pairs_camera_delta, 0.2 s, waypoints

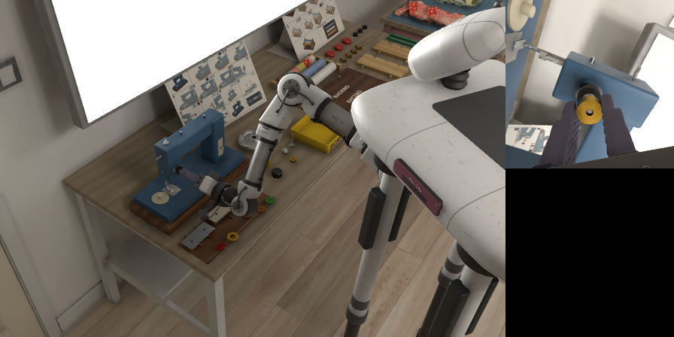R -202 18 1623, -80 -40 45, -35 -29 -89, 23. Base. Camera 1266, 0 -75 -66

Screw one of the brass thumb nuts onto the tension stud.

position x=+0 y=+1 z=+1 rotation rx=-9.0 ry=-4.3 rz=+4.8 grip=-5
